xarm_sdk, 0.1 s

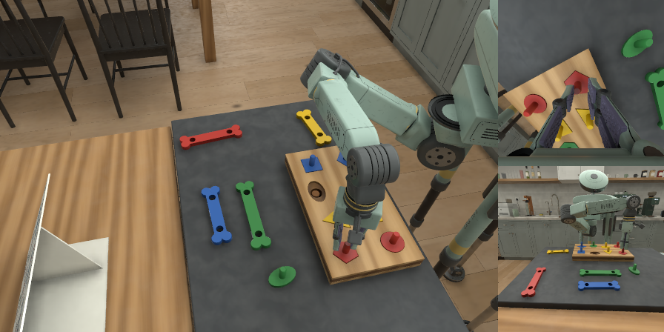R 449 332 94, 0 0 -100, 100 -5 0, 24. Base. Camera 555 789 822, 15 -64 -75, -98 -22 -1
arm.set_servo_cartesian([448.7, 332.0, 93.7, -179.8, -0.1, 87.3])
arm.set_gripper_position(169)
base.move(0.0, 0.0, 0.0)

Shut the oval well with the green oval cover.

arm.set_servo_cartesian([490.2, 356.0, 103.4, -179.8, -0.1, 80.0])
arm.set_gripper_position(190)
base.move(-0.1, -0.1, 0.0)
